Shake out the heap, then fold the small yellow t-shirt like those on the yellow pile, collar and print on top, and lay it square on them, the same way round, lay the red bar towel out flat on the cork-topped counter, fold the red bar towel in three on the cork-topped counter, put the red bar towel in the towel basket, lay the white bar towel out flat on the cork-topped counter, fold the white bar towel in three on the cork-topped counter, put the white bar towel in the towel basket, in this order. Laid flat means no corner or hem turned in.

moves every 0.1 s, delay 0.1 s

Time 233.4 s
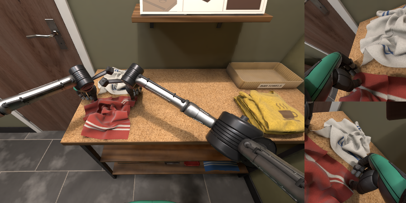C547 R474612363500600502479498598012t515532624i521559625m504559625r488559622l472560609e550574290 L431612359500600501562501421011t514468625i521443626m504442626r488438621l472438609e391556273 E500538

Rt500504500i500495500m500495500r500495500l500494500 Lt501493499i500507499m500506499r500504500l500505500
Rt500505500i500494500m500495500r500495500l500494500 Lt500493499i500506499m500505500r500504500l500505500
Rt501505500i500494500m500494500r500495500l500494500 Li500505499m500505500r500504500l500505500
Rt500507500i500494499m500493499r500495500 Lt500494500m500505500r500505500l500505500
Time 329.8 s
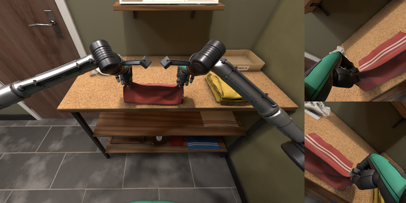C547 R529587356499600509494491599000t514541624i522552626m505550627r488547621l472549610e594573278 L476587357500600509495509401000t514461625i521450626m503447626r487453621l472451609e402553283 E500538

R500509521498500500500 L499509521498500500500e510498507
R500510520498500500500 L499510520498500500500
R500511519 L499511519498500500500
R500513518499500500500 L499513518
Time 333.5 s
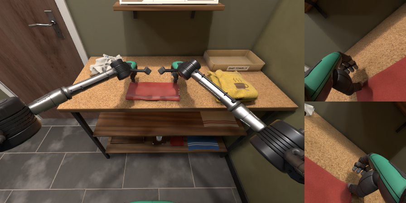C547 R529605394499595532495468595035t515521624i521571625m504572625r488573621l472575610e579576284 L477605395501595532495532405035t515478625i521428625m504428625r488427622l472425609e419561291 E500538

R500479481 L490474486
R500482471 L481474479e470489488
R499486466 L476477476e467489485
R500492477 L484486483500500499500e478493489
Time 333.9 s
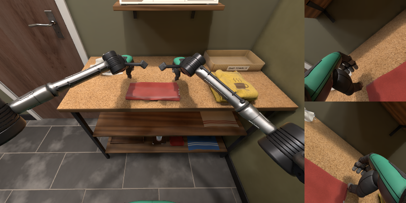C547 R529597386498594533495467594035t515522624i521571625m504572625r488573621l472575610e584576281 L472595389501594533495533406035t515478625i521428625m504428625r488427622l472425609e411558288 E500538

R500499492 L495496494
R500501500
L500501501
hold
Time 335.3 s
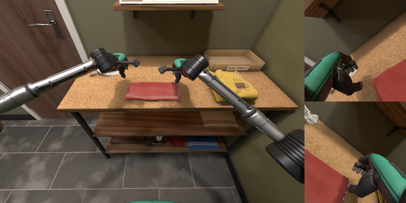C547 R527595377498594534495466594042t515518624i521576625m504576626r488576621l473578610e587578278 L467591384502594533495533406035t515478625i521428625m504428625r488427622l472425609e403556284 E500538

R482501481503501500500t500483500i500516500m500516500r500516500l500513499 L487493494
R481502480503501500500t500482500i500517500m500517500r500516500l500511497e497507495 L486493493500501500500
R481503481503501500500t500486501i500516500m500517500r500516500l501510496e497506495 L486493493499501500500
R482505482503500500500t500488500i500509501r500512500 L486493493499501500500
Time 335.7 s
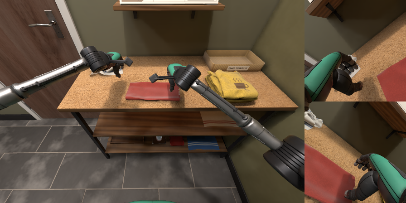C547 R519596369498592538496462592086t515497625i521598626m504597626r488597622l473594607e586582276 L461588381502595532494533406035t515478625i521428625m504428625r488427622l472425609e399554281 E500538

R483505483503500500500i500504500l499507497 L485493492
R484505484i500501499r500502500l499505498 L484494492
R485506486501501500500 L484494492499501500500
R486506488501500500500 L484494492
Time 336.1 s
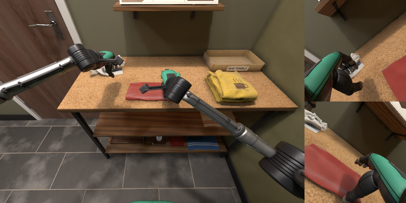C547 R512598363498591541497458591095t515491624i521599626m504603626r488604622l472601604e584585274 L454586378503595532493532405035t515478625i521428625m504428625r488427622l472425609e393552276 E500538

R488506489501500500500 L483494492
R489506491 L482495491499501500500
R489508492 L481495490
R489509492 L479494490499501500500
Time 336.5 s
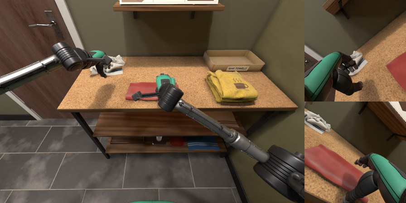C547 R507601359498591542497458591095t515491624i521598626m504603626r488604622l472600604e582587273 L447584375503595531492531405035t515478625i521428625m504428625r488427622l472425609e389551272 E500538

R489510492 L477494489498501500500
R490511493 L478494489
R491512494 L479495489499500500500
R493512496 L481496491499500500500
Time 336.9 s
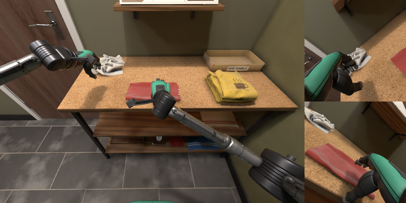C547 R503606356498591542497458591095t515491624i521598626m504603626r488604622l472600604e579590272 L438582370503596529491529405035t515478625i521428625m504428625r488427622l472425609e384548265 E500538

R495512497 L484496493499500500500
R498511498e500501500 L489498494
R499511499 L492499496
R501510500 L494500497
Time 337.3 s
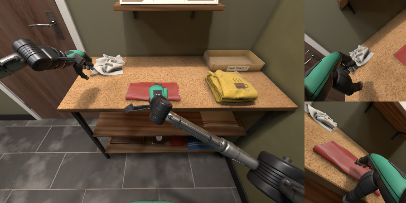C547 R501611355498591542497458591095t515491624i521598626m504603626r488604622l472600604e578591270 L431580367503596528490528405035t515478625i521428625m504428625r488427622l472425609e380546259 E500538

R500510500 L496499498499500500500
R500510500 L496500498
R500510499 L496500498
R501509499
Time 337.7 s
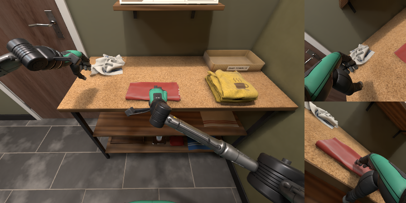C547 R501615355498591542497458591095t515491624i521598626m504603626r488604622l472600604e577592270 L430580366503596527490528404035t515478625i521428625m504428625r488427622l472425609e379545258 E500538

R500506500
hold
R500502500500500499500i500505499
Ri500505498
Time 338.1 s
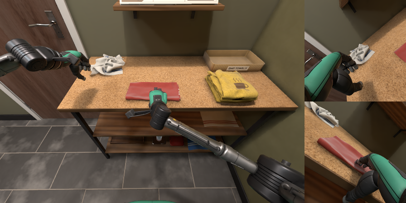C547 R501617355498590543497457590096t515491624i521601626m504603626r488604622l472600604e577592269 L430580366503596527490528404035t515478625i521428625m504428625r488427622l472425609e379545258 E500538

Ri500504498
Ri500502499 L500499500
Ri500501500
Ri500499501
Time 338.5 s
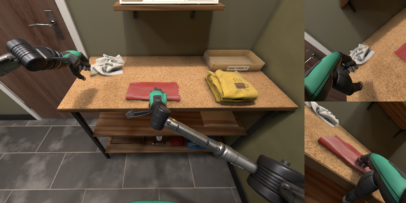C547 R501618354499590543497457590096t515491624i521605624m504603626r488604622l472600604e577592269 L430580366503596527490528404035t515478625i521428625m504428625r488427622l472425609e379545257 E500538

R500499500t500506500i500491501m500496499r500495500l500495502
R500498498i500492501m500496500
R500498497t500506500m500495500r500495500l500495502
R500499496t500505500i500495500m500494500r500495500l500495502
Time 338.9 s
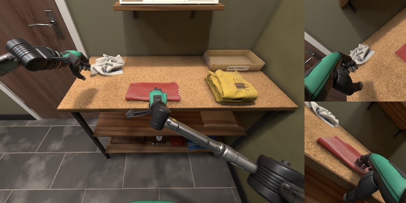C547 R501617354499591543497457590087t515497624i521598625m504599625r488599622l473592608e577592269 L430580366503596527490528404035t515478625i521428625m504428625r488427622l472425609e379545257 E500538

R500499496t500506500i500494500r500495500l499494501
R501498497t500506500i500495500m500495500r500495500
R501498497t500506500i500494500m500495500r500495500l500496500
R500499496t500506500i500494500m500495500r500495500l500496500
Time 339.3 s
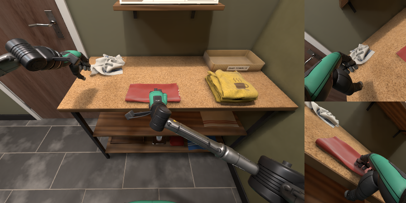C547 R501616352499591542497458590073t515504624i521592625m504593625r488592622l472586609e578593268 L430580366503596527490528404035t515478625i521428625m504428625r488427622l472425609e379545257 E500538

R500499496t500506500i500494500m500495500r500495500l500495500
R500498496t500505500i500494500m500495500r500495500l500496500
R500498497t500505500i500494500m500495500r500495500l500496500
R500499497t500505500i500494500m500495500r500495500l500496500
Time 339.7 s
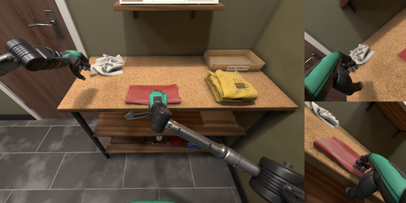C547 R501616351499591542497458590060t515510624i521585625m504587625r488586622l472580609e578593267 L430580366503596527490528404035t515478625i521428625m504428625r488427622l472425609e379545257 E500538

R500498497t500504500i500494500m500495500r500495500l500496500
R500498496t500504500i500495500m500495500r500495500l500496500
R500498496t500504500i500495500m500495500r500495500l500496500
R500498497t500504500i500495500m500495500r500495500l500495500
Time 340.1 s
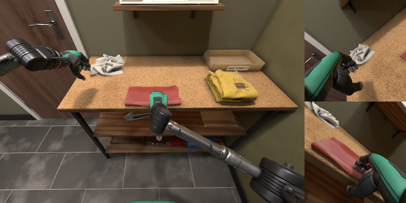C547 R501615350499591542497458590051t515515624i521580625m504582625r488580622l472575609e579593267 L430580366503596527490528404035t515478625i521428625m504428625r488427622l472425609e379545257 E500538

R500498497t500504500i500495500m500495500r500495500l500495500
R500499497t500504500i500495500m500495500r500495500l500495500
R500498496t500504500i500495500m500495500r500495500l500495500
R500498496t500504500i500496500m500495500r500495500l500495500
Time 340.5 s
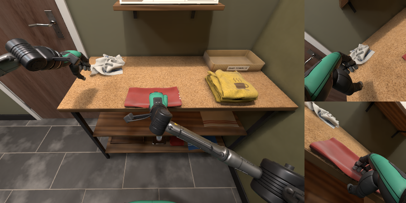C547 R501614348499591542497458590041t515520624i521575625m504576625r488574622l472569609e579593267 L430580366503596527490528404035t515478625i521428625m504428625r488427622l472425609e379545257 E500538

R500498497t500504500i500496500m500495500r500495500l500495500
R500499497t500504500i500496500m500495500r500495500l500494500
R500499496t500504500i500496500m500495500r500495500l500494500
R500498496t500504500i500495500m500495500r500495500l500494500e502498501
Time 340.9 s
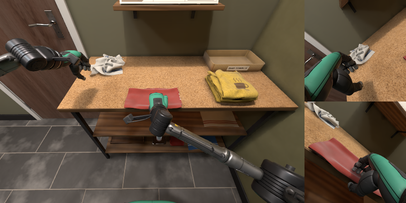C547 R501614347499591542497458590029t515525624i521569625m504570625r488567622l472561609e579593266 L430580366503596527490528404035t515478625i521428625m504428625r488427622l472425609e379545257 E500538

R500498496t500504500i500495500m500495500r500495500l500494500
R500498497t500504500i500495500m500494500r500495500l501494500
R500499497t500504500i500495500m500494500r500495500l501494500
R500498497t500504500i500495500m500494500r500495500l500494500
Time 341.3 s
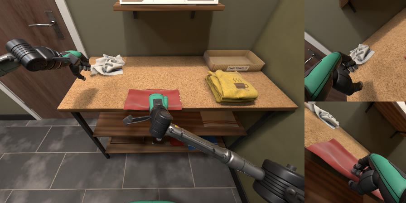C547 R501613345499591542497458590020t515529624i521564625m504564626r488561622l472554610e580593266 L430580366503596527490528404035t515478625i521428625m504428625r488427622l472425609e379545257 E500538

R500498496t500504500i500495500m500494499r500495500
R500499496t500505500i500495500m500494499r500495500
R500499497t500505500i500495500m500494500r500495500
Rt500505500i500494500m500495500r500495500
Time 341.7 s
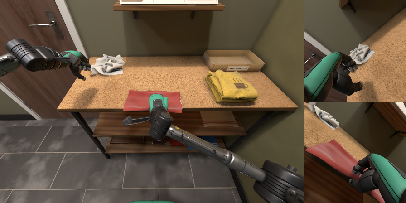C547 R501612344499591542497458590007t515535624i521557626m504557626r488554622l472549610e580593266 L430580366503596527490528404035t515478625i521428625m504428625r488427622l472425609e379545257 E500538

Rt500505500i500494500m500494500r500495500
R500500499t500506500i500493499m500493499r500495500
R500500498t500507499i500492498m500493499r500496500
R500500498t500504499i500496499m500492499
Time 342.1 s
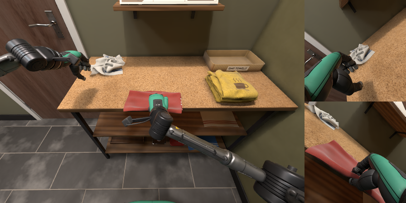C547 R501612343499590543497457590004t515535626i522554627m504554627r488548622l472549610e580593266 L430580366503596527490528404035t515478625i521428625m504428625r488427622l472425609e379545258 E500538

Rt501517494i499489496m500494496
Rt503530488i498483493m501491494
Rt504540481i497478490m501489493
hold
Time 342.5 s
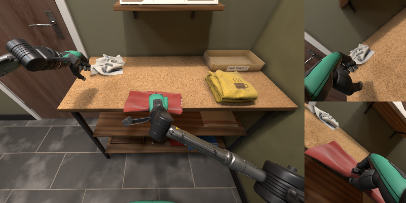C547 R501611343499590543497457590001t517537625i523553626m504553626r488547622l472549610e580593266 L430580366503596527490528404035t515478625i521428625m504428625r488427622l472425609e379545258 E500538

hold
hold
hold
Ri497477489
R501502500
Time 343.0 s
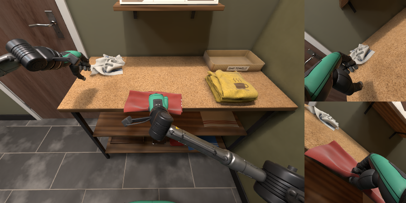C547 R501611343498590543497457590000t517538625i522554627m502552626r488547622l472549610e580593266 L430580366503596527490528404035t515478625i521428625m504428625r488427622l472425609e379545258 E500538

R501497501500500500500
R500490504502501500500i498477490
R500482506504501500500
R500477507505501500500
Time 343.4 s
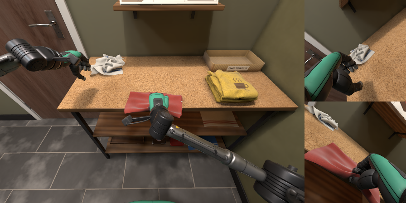C547 R501609344499590544497455590000t516539625i521553627m502553626r488547622l472549610e580593266 L430580366503596527490528404035t515478625i521428625m504428625r488427622l472425609e379545257 E500538

R501475508506502500500m503488494
R502475509506502500500e499494509
R502476508506501500500t503537481e500493509
R502476508506501500500e500494508
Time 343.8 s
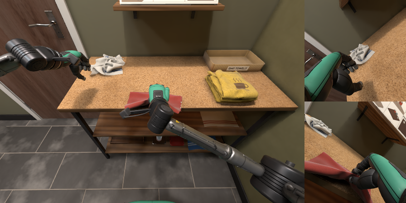C547 R502598348500585552499448585000t517538625i522553626m507553627r488547622l472549610e579591270 L430580366503596527490528404035t515478625i521428625m504428625r488427622l472425609e379545257 E500538

R503476509506501500500
R505476509506501500500
R506477509505501500500
R506477510506501500500
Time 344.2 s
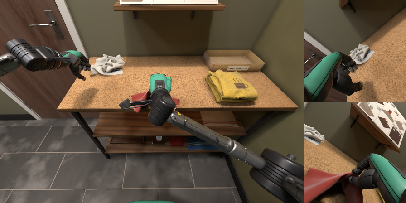C547 R503588352501581559501441581000t517538625i522553626m507553627r488547622l472549610e579588273 L430580366503596527490528404035t515478625i521428625m504428625r488427622l472425609e379545257 E500538

R507477510506501500500
R508478509506501500500
R509478510506501500500e505492506
R509478510506501500500e506491506
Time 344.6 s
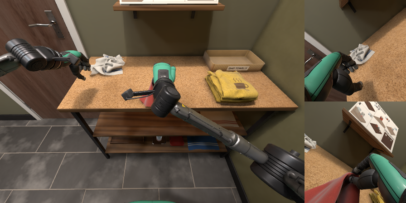C547 R507578357502575566502434575000t517538625i522553626m507553627r488547622l472549610e581586275 L430580366503596527490528404035t515478625i521428625m504428625r488427622l472425609e379545257 E500538

R508482509505500500500
R506486506504500500500
R503493503
hold
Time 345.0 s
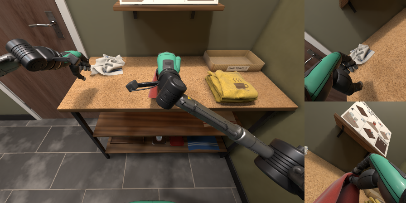C547 R510571360502571571502429571000t517539625i522553626m507553627r488547622l472549610e582584276 L429580366503596527490528404035t515478625i521428625m504428625r488427622l472425609e379545257 E500538

hold
hold
hold
hold
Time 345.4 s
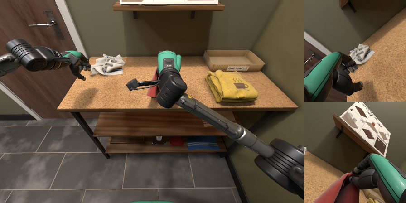C547 R510570361502571571502429570000t517538625i522553626m507553627r488547622l472549610e582584276 L430580366503596527490528404035t515478625i521428625m504428625r488427622l472425609e379545257 E500538

hold
hold
hold
hold
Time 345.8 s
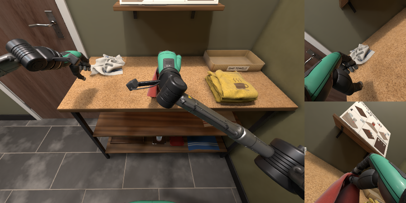C547 R510570361502571571502429570000t517538625i522553626m507553627r488547622l472549610e582584276 L430580366503596527490528404035t515478625i521428625m504428625r488427622l472425609e379545257 E500538

hold
hold
hold
hold
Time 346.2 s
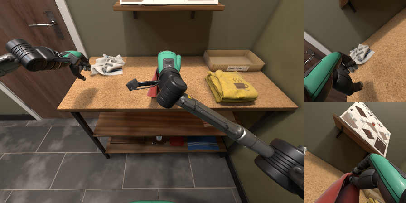C547 R510570361502571571502429571000t517538625i522553626m507553627r488547622l472549610e582584276 L430580366503596527490528404035t515478625i521428625m504428625r488427622l472425609e379545257 E500538

hold
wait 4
L503502494503499499500t500501500i500499501m500499501r500499500l500499500
L506505488506498496500t500507500i500493501m500493501r500493500l500493500
L509507482509496494500t500512500i500488500m500488500r500488500l500490500
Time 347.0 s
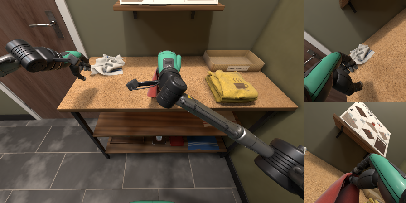C547 R510571361502571571502429571000t517538625i522553626m507553627r488547622l472549610e582584276 L430581365503596529491529405036t515478625i521428625m504428625r488427622l472425609e379545256 E500538

L512508478511495493500t500516500i500485500m500485500r500486500l501488500
L515509477512496492500r500489500
L516509478511496491500m500494500
L517509480511495491500l500498499
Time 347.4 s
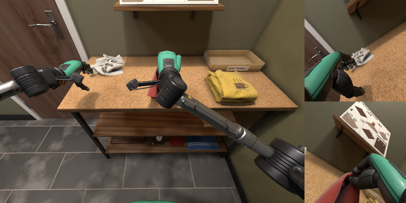C547 R510570361502571571502429570000t517538625i522553626m507553627r488547622l472549610e582584276 L436584356512588546503546411068t515495625i521411626m504412626r488411622l473411609e375546246 E500538

L518508481511494491500l499497499
L519507482511495491500
L520507483511495491500e502510502
L521507484510495491500
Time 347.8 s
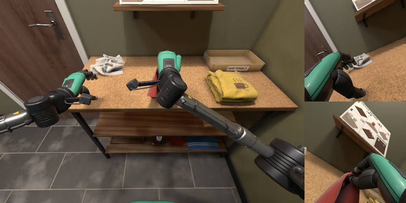C547 R510570361502571571502429571000t517538625i522553626m507553627r488547622l472549610e582584276 L444587348519577561517559421070t515496625i521411626m504410626r488410622l472408608e376549245 E500538

L522505485510495490500
L522505486510494490500
L523505486510494490500
L523504487510495491500
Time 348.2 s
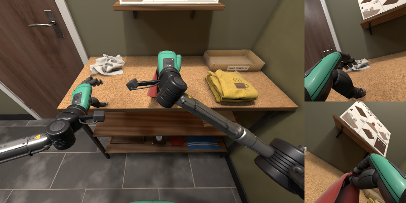C547 R510570360502571571502429571000t517538625i522553626m507553627r488547622l472549610e582584276 L452588343523565573531566432070t515496625i521411626m504410626r488410622l472408608e378556247 E500538

L523504488510495491500
L523503488510494490500
L524502489510494490500e521530511
L525502490509495490500
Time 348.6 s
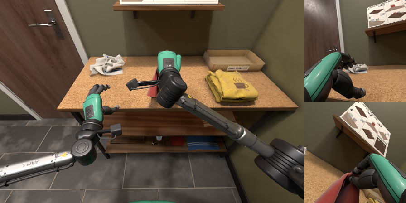C547 R510570360502571571502429571000t517538625i522553626m507553627r488547622l472549610e582584276 L462589338525549584546570445070t515496625i521411626m504410626r488410622l472408608e385569251 E500538

L527501492509495489500
L529501493509495489500
L531499494509494489500
L533499495508494489500e539527512
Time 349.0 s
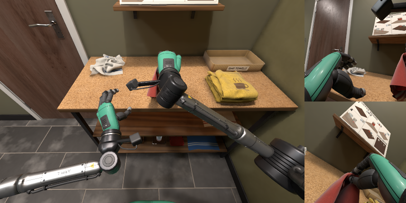C547 R510570361502571571502429571000t517538625i522553626m507553627r488547622l472549610e582584276 L475589334524531592563567461070t515496625i521411626m504410626r488410622l472408608e401586256 E500538

L534498497508495489500
L535497498509495489500
L535498498508495489500
L529498499506496490500
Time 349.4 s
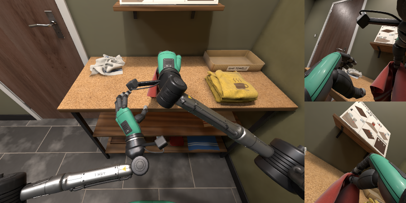C547 R510571361502571571502429571000t517538625i522553626m507553627r488547622l472549610e582584276 L490588333519515597577559476070t515496625i521411626m504410626r488410622l472408608e421596260 E500538

L521498500504498493500e529513496
L510499500502499496500e516509493
hold
hold
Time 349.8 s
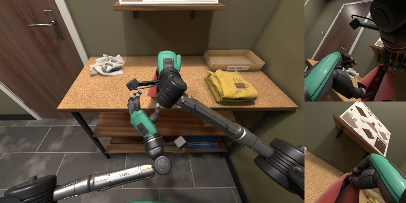C547 R510570360502571571502429571000t517538625i522553626m507553627r488547622l472549610e582584276 L497587333517508598583553481070t515496625i521411626m504410626r488410622l472408608e429599259 E500538

L500500500
hold
hold
L500500504
L501500509
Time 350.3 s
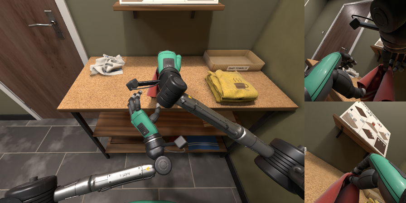C547 R510570361502571571502429570000t517538625i522553626m507553627r488547622l472549610e582584276 L497587333517508598583553481070t515496625i521411626m504410626r488410622l472408608e429599259 E500538

L503500513
L503500516
L503500518
L503501518
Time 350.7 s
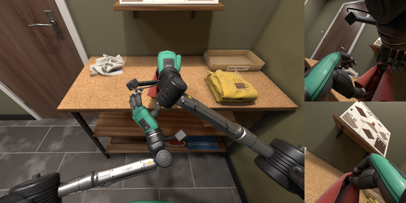C547 R510570360502571571502429571000t517538625i522553626m507553627r488547622l472549610e582584276 L498587338517508598583553481070t515496625i521411626m504410626r488410622l472408608e431599261 E500538

L503501517
L503500516
L503500514
L502500510
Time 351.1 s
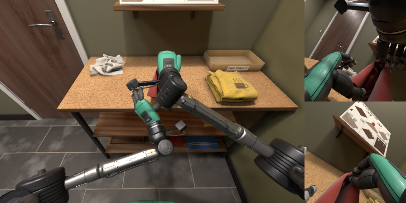C547 R510570360502571571502429571000t517538625i522553626m507553627r488547622l472549610e582584276 L499588347517508598583553482070t515496625i521411626m504410626r488410622l472408608e435598264 E500538

L501500505
hold
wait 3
Lt500496500i500503500m500505500r500505500l500508501
hold
